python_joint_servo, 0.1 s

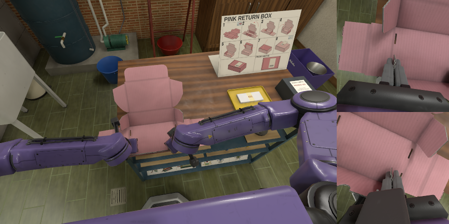R joints 75 42 74 131 14 89 -141, 377 -72 859, 38 10 -92, 54 -83 13, 7. L joints 72 48 76 134 8 95 63, 383 114 860, 41 -1 -91, -5 -100 -1, 7. Torso joints 787. Base. Head -9 57. Camera 119 -10 1489, 53 -8 -84, -15 -99 0
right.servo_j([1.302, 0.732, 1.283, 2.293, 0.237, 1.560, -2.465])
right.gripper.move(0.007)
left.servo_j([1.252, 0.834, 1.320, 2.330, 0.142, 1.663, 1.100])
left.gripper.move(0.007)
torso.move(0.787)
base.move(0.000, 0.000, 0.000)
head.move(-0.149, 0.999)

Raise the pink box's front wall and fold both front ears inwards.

right.servo_j([1.243, 0.754, 1.336, 2.293, 0.164, 1.649, -2.244])
right.gripper.move(0.000)
left.servo_j([1.240, 0.835, 1.332, 2.328, 0.131, 1.696, 1.165])
left.gripper.move(0.000)
